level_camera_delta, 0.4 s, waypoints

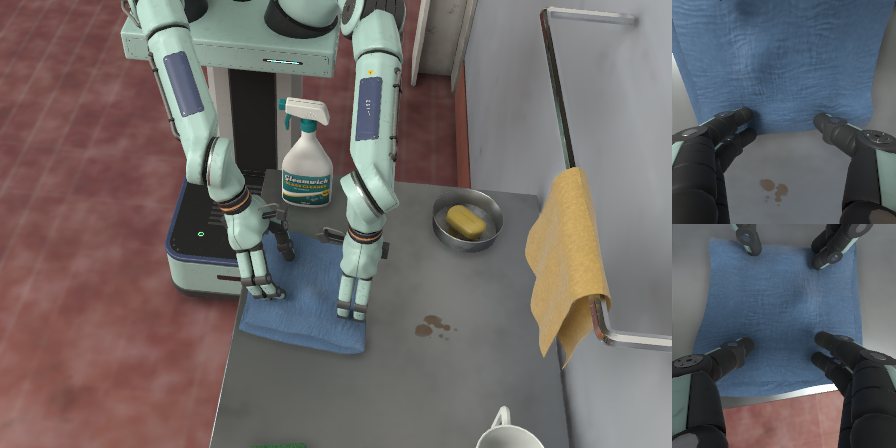R -51 1121 815, 43 89 -18, -25 -8 -97, 78, tips 0 -51 176, 15 49 178, -15 49 178. L 99 1125 778, 0 100 -1, 21 0 98, 78, tips 0 51 177, 15 -49 178, -15 -50 178. Camera 2033, 4 77 64, 100 -5 0

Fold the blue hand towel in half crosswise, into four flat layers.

R488504501499499501501t500499501i500500500m500501499 L500502500500500500499t500499500i500500500m500501500
